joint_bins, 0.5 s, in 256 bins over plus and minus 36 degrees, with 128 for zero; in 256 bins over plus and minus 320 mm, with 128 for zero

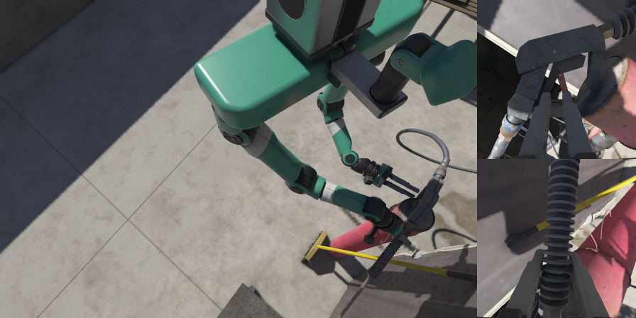R joints -33 33 61 0 -51 -59, 499 128 1187, 57 38 -73, -81 8 -59, 34. L joints -13 -15 90 66 39 67, 393 251 1234, 93 37 5, 27 -58 -77, 16. Torso joints 621. Base. Camera 340 -353 2241, -37 13 -92, 52 85 -9

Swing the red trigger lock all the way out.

128 128 128 128 128 128 1 127 133 115 120 132 169 50 128 128 128 128
